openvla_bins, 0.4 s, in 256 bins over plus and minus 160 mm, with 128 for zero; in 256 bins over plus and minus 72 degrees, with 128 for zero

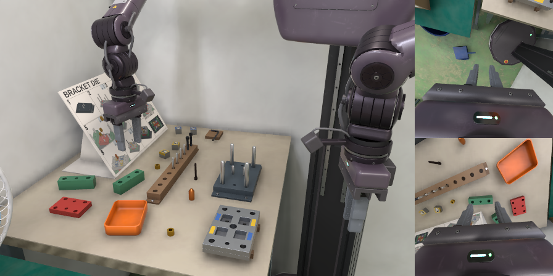R -207 11 930, 2 92 40, -53 35 -77, 50. L 251 140 600, 1 92 39, 14 -39 91, 24. Camera 531, -1 -92 -39

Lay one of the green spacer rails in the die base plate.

126 134 134 128 128 128 209 128 128 128 128 128 128 56
